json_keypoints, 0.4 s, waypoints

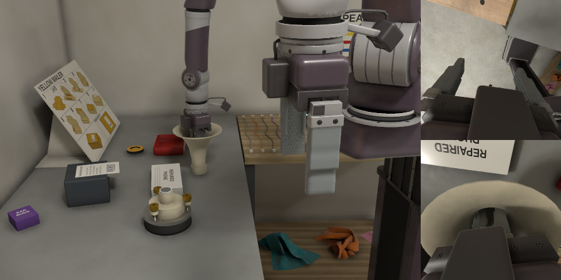R 354 -335 891, 1 0 -100, 33 -94 0, 15. L 277 459 1196, -1 0 -100, 0 -100 0, 94. Base. Camera 416 905 1399, -7 -93 -36, -100 9 -3
{"right": {"points": [353.6, -335.4, 1011.2, 348.5, -318.2, 891.2, 360.1, -351.6, 891.1]}, "left": {"points": [277.3, 459.1, 1316.4, 276.5, 402.0, 1196.4, 276.5, 516.0, 1196.3]}, "base": [0.0, 0.0, 0.000]}

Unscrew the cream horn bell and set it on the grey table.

{"right": {"points": [351.0, -339.4, 1005.3, 347.5, -326.7, 885.3, 355.9, -352.9, 885.4]}, "left": {"points": [277.3, 460.9, 1315.6, 276.5, 403.7, 1195.7, 276.5, 517.7, 1195.5]}, "base": [0.0, -0.1, 0.000]}
